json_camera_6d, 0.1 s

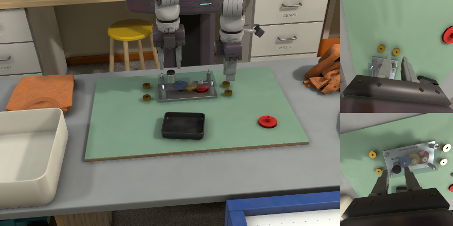R 1 -155 1237, 4 80 60, 100 -7 3, 42. L 187 -123 1233, 4 80 60, 7 59 -80, 28. Base. Camera 1493, -5 -80 -59
{"right": {"position": [0.001, -0.155, 1.237], "rotation": [-0.066, -0.592, 0.803, 0.997, -0.075, 0.027], "gripper": 0.042}, "left": {"position": [0.187, -0.123, 1.233], "rotation": [0.997, -0.077, 0.030, 0.070, 0.592, -0.803], "gripper": 0.028}, "base": [0.000, 0.000, 0.000]}

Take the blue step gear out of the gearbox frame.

{"right": {"position": [0.001, -0.149, 1.242], "rotation": [-0.069, -0.592, 0.803, 0.997, -0.077, 0.028], "gripper": 0.042}, "left": {"position": [0.187, -0.122, 1.234], "rotation": [0.996, -0.080, 0.034, 0.075, 0.592, -0.803], "gripper": 0.028}, "base": [0.000, 0.000, 0.000]}
